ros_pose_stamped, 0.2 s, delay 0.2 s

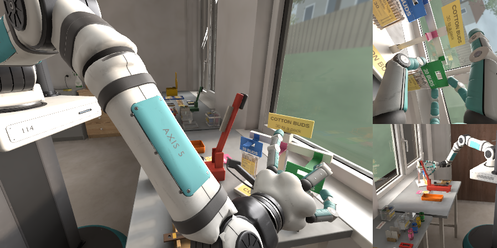R 814 19 154, 60 80 -7, 78 -55 30, 68, tips 0 -43 147, 98 -32 140, 22 31 146, -27 36 147, -98 -32 140. Base. Camera 660 -343 386, -25 92 -32, 97 25 -2
pose: {position: {x: 0.8137, y: 0.0193, z: 0.1535}, orientation: {x: -0.595, y: -0.423, z: -0.650, w: 0.211}}
gripper: {position: 0.0679}
thumb: {thumb_x: 0.0000, thumb_y: -0.0427, thumb_z: 0.1466}
index: {index_x: 0.0978, index_y: -0.0315, index_z: 0.1402}
middle: {middle_x: 0.0224, middle_y: 0.0312, middle_z: 0.1457}
ring: {ring_x: -0.0265, ring_y: 0.0362, ring_z: 0.1472}
little: {little_x: -0.0976, little_y: -0.0317, little_z: 0.1404}
base: {forward: 0.0000, left: 0.0000, turn_left: 0.000}

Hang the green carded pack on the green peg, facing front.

pose: {position: {x: 0.8168, y: 0.0260, z: 0.1521}, orientation: {x: -0.592, y: -0.423, z: -0.653, w: 0.209}}
gripper: {position: 0.0534}
thumb: {thumb_x: 0.0000, thumb_y: -0.0376, thumb_z: 0.1455}
index: {index_x: 0.0976, index_y: -0.0314, index_z: 0.1404}
middle: {middle_x: 0.0214, middle_y: 0.0322, middle_z: 0.1457}
ring: {ring_x: -0.0230, ring_y: 0.0296, ring_z: 0.1457}
little: {little_x: -0.0971, little_y: -0.0316, little_z: 0.1407}
